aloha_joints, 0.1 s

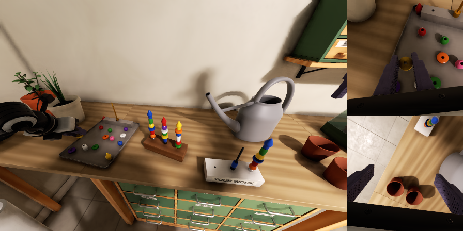R joints 155 55 -125 84 -58 115 -85, 392 -387 327, 0 0 -100, 94 34 0, 128. L joints 83 89 -84 116 -121 64 54, 502 485 70, 58 21 -79, 33 -94 0, 27. Torso joints 307. Base. Head 6 35. Camera 158 9 443, 81 9 -57, 10 -99 0
[1.441, 1.552, -1.466, 2.027, -2.108, 1.116, 0.945, 0.21, 2.705, 0.953, -2.181, 1.463, -1.012, 2.002, -1.480, 1.00, 0.307, 0.000, 0.000, 0.000, 0.104, 0.611]

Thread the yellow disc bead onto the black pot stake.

[1.468, 1.558, -1.428, 2.036, -2.065, 1.169, 0.915, 0.00, 2.705, 0.953, -2.181, 1.462, -1.012, 2.002, -1.480, 1.00, 0.307, 0.000, 0.000, 0.000, 0.105, 0.611]
